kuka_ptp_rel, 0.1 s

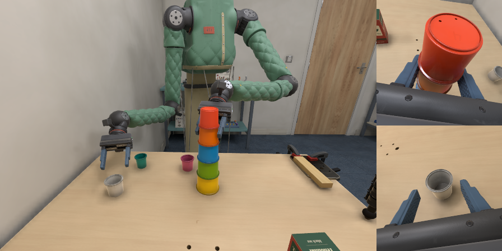R joints 1 3 36 100 37 -53 139, 697 -590 84, 86 -5 -51, -6 -100 0, 71. L joints 45 9 -72 91 2 -49 -130, 804 -277 216, 71 -51 -48, -58 -81 0, 60. Torso joints 832. Camera 1275 -456 426, -91 22 -35, 24 97 -2

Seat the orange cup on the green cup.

L: GRIP(57.1)
